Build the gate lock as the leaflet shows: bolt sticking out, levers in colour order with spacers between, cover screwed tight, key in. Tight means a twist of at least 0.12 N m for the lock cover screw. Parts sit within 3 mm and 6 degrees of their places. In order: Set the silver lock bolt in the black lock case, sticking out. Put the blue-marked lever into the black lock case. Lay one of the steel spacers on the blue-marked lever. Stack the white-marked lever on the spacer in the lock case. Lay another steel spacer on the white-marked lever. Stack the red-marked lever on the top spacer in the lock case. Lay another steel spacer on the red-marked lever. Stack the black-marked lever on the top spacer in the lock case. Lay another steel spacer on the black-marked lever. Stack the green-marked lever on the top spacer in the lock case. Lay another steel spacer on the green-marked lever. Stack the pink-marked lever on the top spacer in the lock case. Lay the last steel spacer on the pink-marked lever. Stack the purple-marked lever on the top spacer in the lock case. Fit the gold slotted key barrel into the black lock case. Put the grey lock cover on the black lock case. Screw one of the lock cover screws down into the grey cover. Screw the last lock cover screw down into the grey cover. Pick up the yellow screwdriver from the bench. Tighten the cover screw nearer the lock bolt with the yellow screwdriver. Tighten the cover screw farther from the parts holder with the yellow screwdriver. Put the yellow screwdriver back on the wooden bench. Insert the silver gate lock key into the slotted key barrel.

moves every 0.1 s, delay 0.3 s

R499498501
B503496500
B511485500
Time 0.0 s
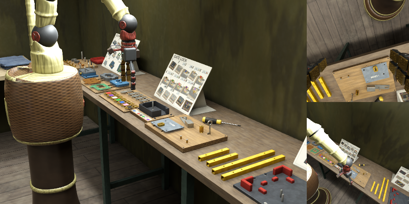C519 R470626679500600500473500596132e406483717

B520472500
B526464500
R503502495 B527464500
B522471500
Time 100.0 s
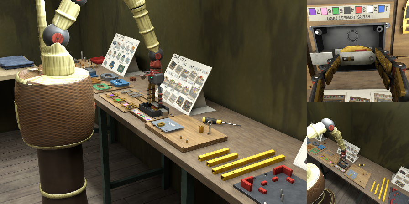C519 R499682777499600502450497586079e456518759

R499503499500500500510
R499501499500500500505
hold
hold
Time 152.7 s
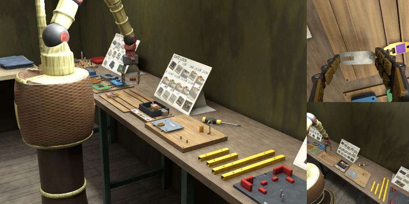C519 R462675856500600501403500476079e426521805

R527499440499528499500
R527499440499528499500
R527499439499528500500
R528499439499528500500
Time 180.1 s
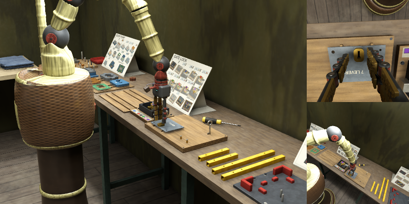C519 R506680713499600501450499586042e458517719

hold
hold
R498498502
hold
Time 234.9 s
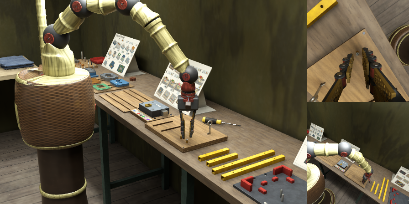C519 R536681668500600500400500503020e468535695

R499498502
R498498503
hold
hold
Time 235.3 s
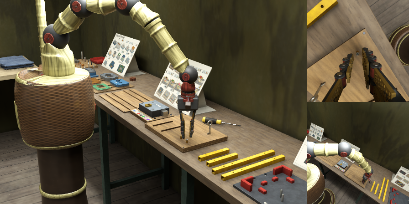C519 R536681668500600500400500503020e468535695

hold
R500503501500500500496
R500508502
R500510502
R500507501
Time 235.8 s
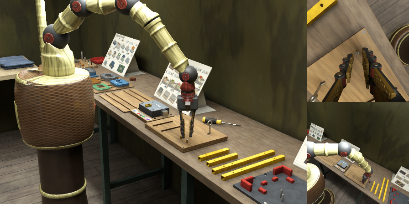C519 R535681668500600500400500503020e468535695

R499503501
hold
hold
hold
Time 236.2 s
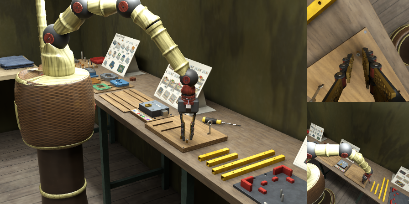C519 R536685669500600500400500503020e469538695

hold
R499499501500500500483
hold
hold
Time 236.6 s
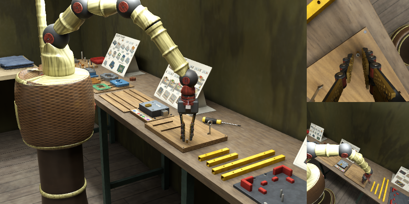C519 R536685669500600500400500503016e469538695

hold
hold
hold
hold
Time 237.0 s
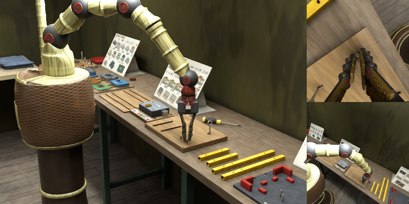C519 R536686669500600500400500503008e469538695

hold
R499491500
R499484500
R498476501
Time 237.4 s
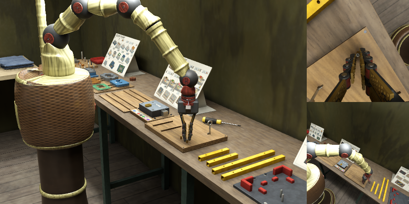C519 R536685669500600500400500503007e469538695

R498473503
R496474511500496500500
R494479521500491500500
R490487536500485500500
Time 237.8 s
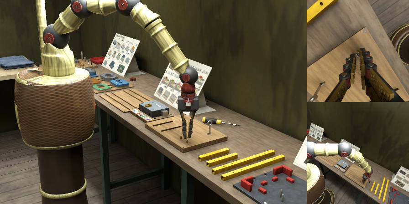C519 R536681669500600500400500503007e468535696

R488493548500481500500
R485498557500477501500
R485498561500475500500
R484499563501474500500
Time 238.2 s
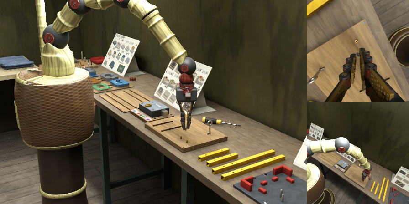C519 R533673679500600500401500488007e464525704

R484498563501474500500
R484498562501474500500
R485498562501475500500
R484499563501475500500
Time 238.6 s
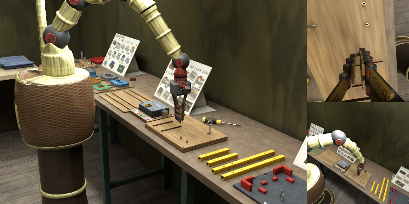C519 R528672701500600499409500459007e463521714

R484499563501474501500
R484498563501474500500
R484498562501475500500
R485499558501476500500
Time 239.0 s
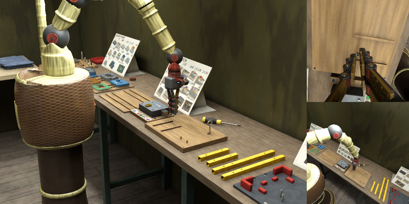C519 R522673726500600500429500429007e461517728

R487498552501478500500
R490500541501483500500
R492502530501487500500
R496506517501493501500
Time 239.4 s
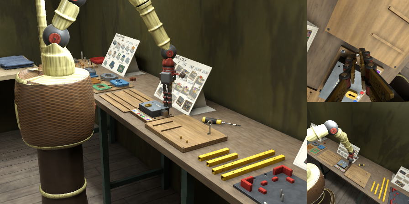C519 R516672753500600499462500407007e458515746

R498509507501497500500
R499507501
hold
R499498498500500500500
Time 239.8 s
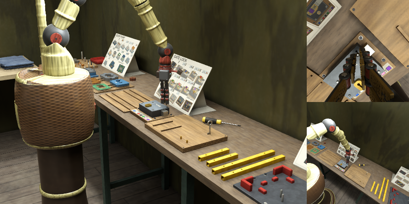C519 R513674765500600500477500403007e458517751

hold
hold
hold
R500501499
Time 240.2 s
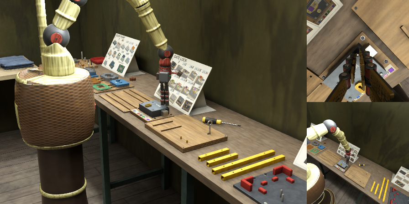C519 R513676765500600500478500403007e458517751

R499502498
R499503498
R499503499
R499503499
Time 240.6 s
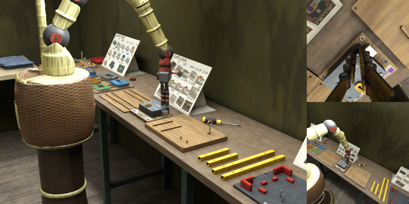C519 R513677765500600500478500403007e458518751

R499503499
R499497499
hold
hold
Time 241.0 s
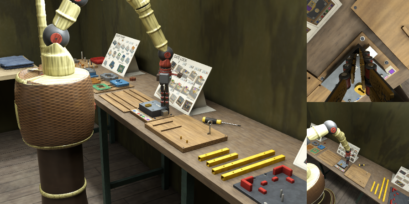C519 R513678765500600500478500403007e459519751

hold
R500499499
hold
R499497499
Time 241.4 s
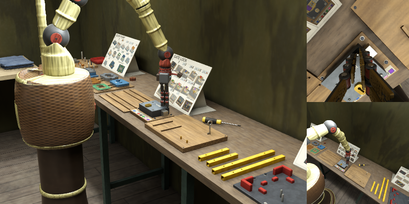C519 R513678764500600500478500403007e459519751

R499493499
R499492499
R499494499
hold
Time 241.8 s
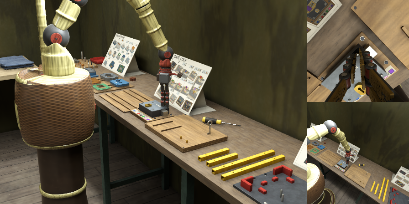C519 R513677764500600500478500403007e458518751

hold
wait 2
R499498498
R499498497
hold
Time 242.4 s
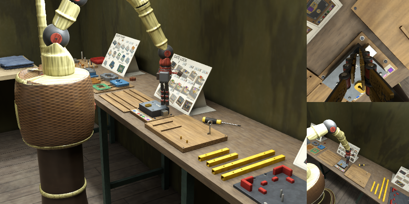C519 R513676764500600500478500403007e458517751

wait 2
R499499500
R499500500
R499501501
R499502500
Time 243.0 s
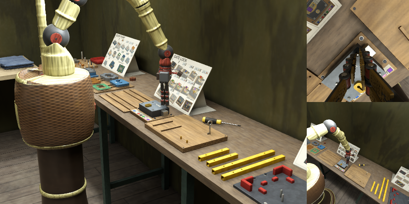C519 R513676764500600500478500403007e458517751

R499503500
R499503499
R499503499
R499502499
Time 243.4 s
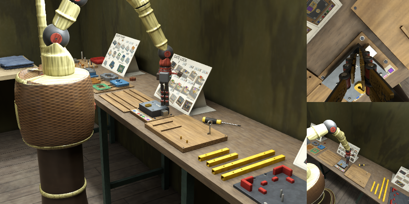C519 R513677764500600500478500403007e459518751

R499503499
R499503499
R499498499
hold
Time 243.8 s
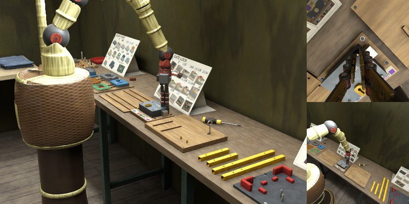C519 R513679765500600500478500403007e459520751

hold
hold
hold
hold
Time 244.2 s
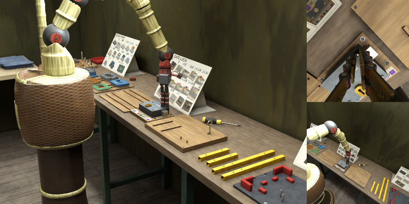C519 R513679765500600500478500403007e459520751

R499498498500502500500
R499499499500513500500
R499499499500528500500
R500499500500545500500
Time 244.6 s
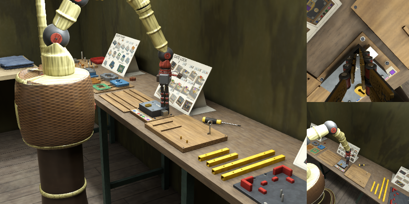C519 R513679765500600500477500403007e459520751

R501499500500556500500
R501499500499562500500
R502499500500564500500
R502499499500564500500
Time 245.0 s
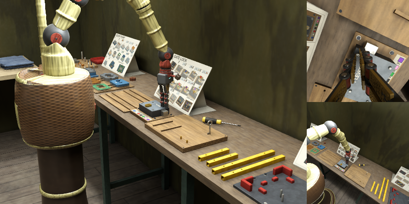C519 R513679765500600500429500429007e459520752

R503499498500563500500
R503499497500563500500
R503499497500564500500
R502499496500564500500
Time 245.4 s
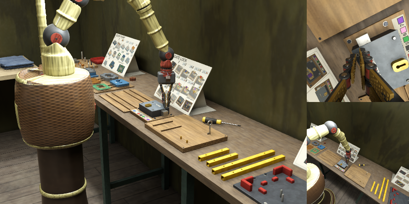C519 R515679766500600500400500510007e460520752

R502499495500563500500
R501499495499563500500
R501499494499563500500
R500499494500564500500
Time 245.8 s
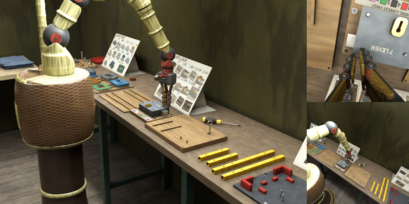C519 R516679765500600500436500577007e460521752

R499499494500564499500
R498499494499563500500
R497499494499563500500
R497499495500563500500
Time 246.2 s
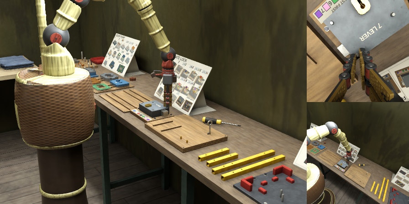C519 R516679764500600500530500595007e461521750

R496499495499564500500
R496499496499564500500
R496499497499563500500
R495499498500563500500
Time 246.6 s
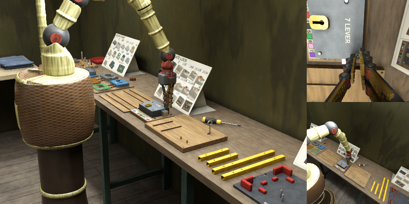C519 R515679763500600500593500538007e460521750

R496499498500562500500
R496499499499553500500
R497499499499540500510
R498499498500522500508
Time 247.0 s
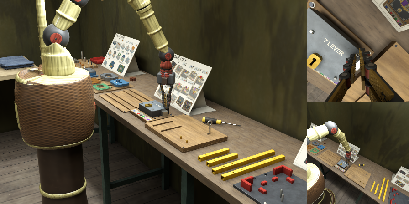C519 R514679763500600500593500462007e460520750

R498499497500509500500
R499499497
hold
hold
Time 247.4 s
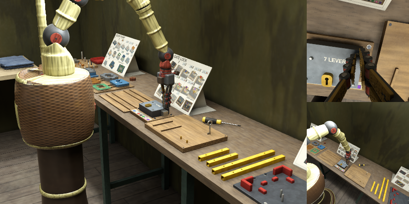C519 R513679763500600500565500424007e460520750

hold
hold
R498500499500497500500
R499499499500486500500
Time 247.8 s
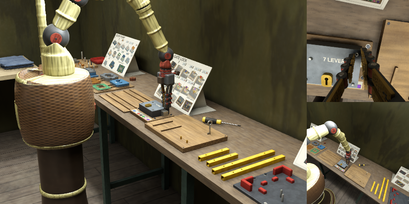C519 R514679763500600500564500423015e459520750

R500498498500472500500
R501497497500455500500
R502497497500444500500
R503498498500438500500
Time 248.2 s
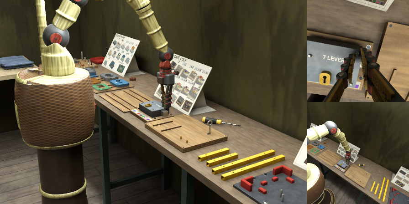C519 R513679763500600500577500436015e460520750

R503499499500437500500
R503498500500436500500
R503498501500437500500
R502498502500437500500
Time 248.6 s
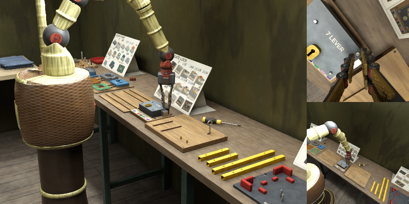C519 R515679762500600500600500502015e460520750

R501499502500437500500
R501499502500436500500
R500499503500436501500
R499498503500437501500
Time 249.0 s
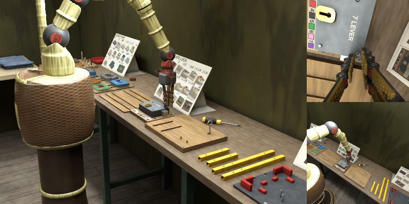C519 R516679763500600500552500585015e460520750

R498498503500437500500
R498498502501437500500
R497498502500437500500
R496499502500437500500
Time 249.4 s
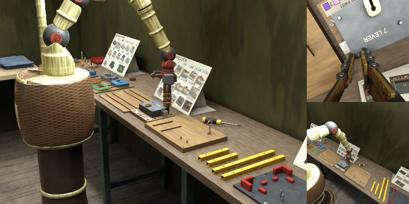C519 R516679765500600500467500594015e460521751

R496499501500436500500
R495499500500436500500
R496498499501437500500
R495498498501437500500
